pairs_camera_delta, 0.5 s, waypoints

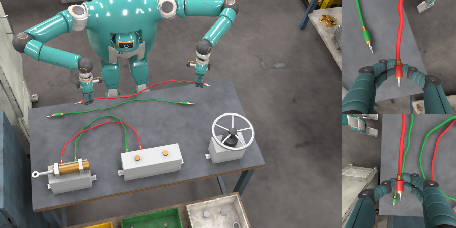R -422 -74 1938, -15 62 77, 44 74 -51, 9, tips 0 -12 144, 12 13 146, -12 15 147. L 157 -167 2052, 0 65 76, 26 -73 63, 10, tips 0 14 144, 12 -13 146, -12 -14 146. Base. Camera 1681, 6 -55 -83

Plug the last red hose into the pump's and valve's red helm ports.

R: position x=+64 y=+11 z=-43 rotation rx=+1.7 ry=-12.1 rz=-16.8 grip=-9 thumb thumb_x=+0 thumb_y=+30 thumb_z=-19 index index_x=+0 index_y=-24 index_z=-12 middle middle_x=+0 middle_y=-27 middle_z=-13 | L: position x=+0 y=+29 z=-50 rotation rx=-7.5 ry=+4.3 rz=+17.1 grip=-10 thumb thumb_x=+0 thumb_y=-28 thumb_z=-16 index index_x=+0 index_y=+22 index_z=-12 middle middle_x=+0 middle_y=+26 middle_z=-13 | base forward=+0 left=+0 turn_left=+0.0
